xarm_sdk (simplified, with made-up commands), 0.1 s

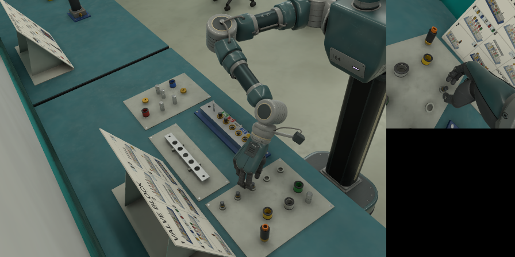R 541 90 846, -1 0 -100, 97 26 -1, 28, tips 15 25 124, 24 68 125, 7 68 125, -10 40 66, -21 39 60. Base. Camera 957 577 1733, -31 -63 -71, -84 54 -11
arm.set_servo_cartesian([541.1, 89.8, 846.3, -179.6, -0.2, 105.0])
arm.set_gripper_position(247)
arm.move_thumb(14.8, 25.5, 124.3)
arm.move_index(23.6, 68.5, 125.2)
arm.move_middle(6.6, 68.1, 125.1)
arm.move_ring(-9.7, 40.1, 65.9)
arm.move_little(-21.4, 39.4, 59.6)
base.move(0.0, 0.0, 0.0)

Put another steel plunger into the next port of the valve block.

arm.set_servo_cartesian([540.8, 89.3, 836.8, -179.6, -0.2, 105.0])
arm.set_gripper_position(186)
arm.move_thumb(14.8, 29.3, 124.3)
arm.move_index(23.5, 64.6, 125.2)
arm.move_middle(6.6, 63.3, 125.1)
arm.move_ring(-9.7, 40.0, 65.8)
arm.move_little(-20.8, 39.5, 59.0)
